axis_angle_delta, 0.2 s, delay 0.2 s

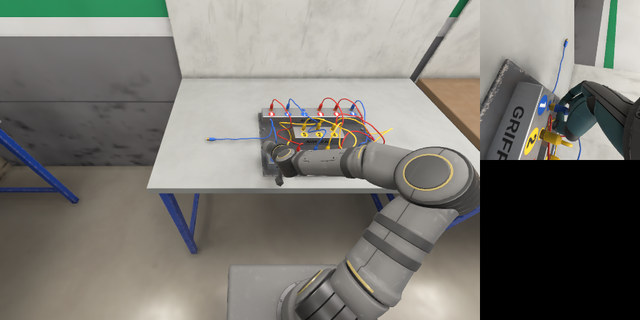R 564 26 61, 59 -45 -67, 64 77 5, 0, tips 10 31 88, 15 50 92, 6 38 52. Base. Head 0 50. Camera 15 159 652, 64 0 -77, 0 -100 0

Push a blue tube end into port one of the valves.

position: -0.3 -0.1 -1.1; rotation: -0.47 0.88 0.05 0.6; gripper: 0.0; thumb: 0.8 2.4 -1.7; index: 0.7 -2.8 -2.4; middle: 0.0 0.0 0.1
base: 0.0 0.0 0.0
